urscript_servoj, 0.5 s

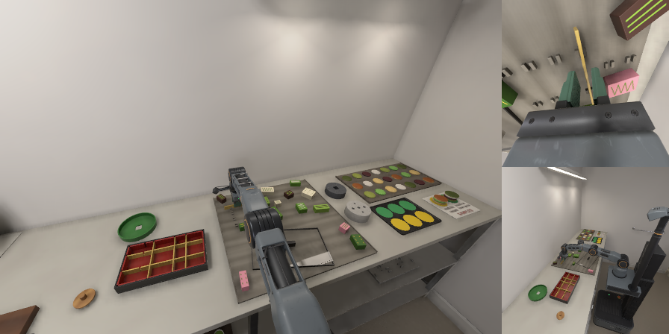R joints 2 72 30 0 67 88, 740 -21 48, 19 0 -98, 98 0 19, 22. Torso joints 490. Base. Head -18 31. Camera 26 138 691, 81 -27 -51, -31 -95 0
servoj([0.0335, 1.2548, 0.5253, 0.0085, 1.1722, 1.5317])
rq_move(195)
set_torso([0.490])
set_base([0.000, 0.000, 0.0000])
set_head([-0.3183, 0.5396])

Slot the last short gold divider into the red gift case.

servoj([0.0336, 1.2959, 0.5047, 0.0066, 1.1497, 1.5407])
rq_move(196)
set_base([0.000, 0.000, -0.0001])
